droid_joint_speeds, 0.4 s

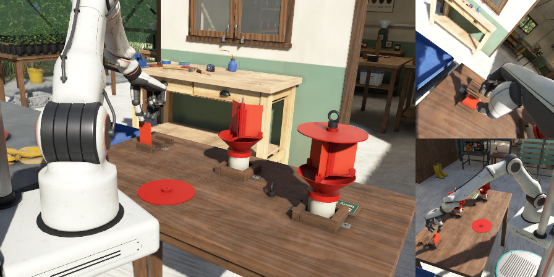R joints -55 34 87 -56 38 61, 538 563 1002, 6 2 -100, 95 31 6, 24, tips 21 44 177, 34 89 178, 9 89 178, -14 57 94, -31 55 84. Torso joints 577. Base. Camera -193 -709 1392, 60 74 -31, 78 -62 4

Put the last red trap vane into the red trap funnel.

[-0.01, 0.07, 0.02, -0.09, -0.07, 0.15, 0.83, 0.000, 0.000, 0.000, 0.000, 0.000, 0.000, 0.000, 0.000, 0.000, 0.000, 0.000, 0.000, 0.000, 0.000, 0.000, 0.000, 0.000, 0.000, 0.000]
